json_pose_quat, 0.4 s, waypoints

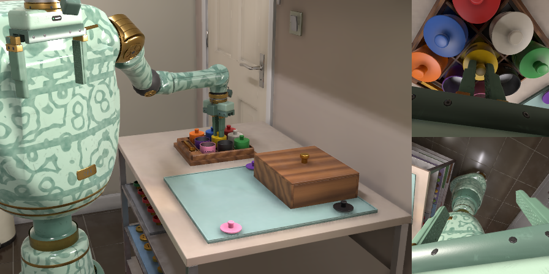R 344 -226 480, 0 0 -100, 0 -100 0, 110. L 26 743 70, 2 -1 -100, 99 -12 2, 15. Base. Camera 1042 -780 670, -55 77 -32, 82 57 -1
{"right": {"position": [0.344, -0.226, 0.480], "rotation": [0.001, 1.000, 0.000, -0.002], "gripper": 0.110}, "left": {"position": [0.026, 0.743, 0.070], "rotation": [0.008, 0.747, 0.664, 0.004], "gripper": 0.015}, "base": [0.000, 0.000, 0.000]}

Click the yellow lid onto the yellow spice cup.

{"left": {"position": [0.026, 0.743, 0.071], "gripper": 0.030}}
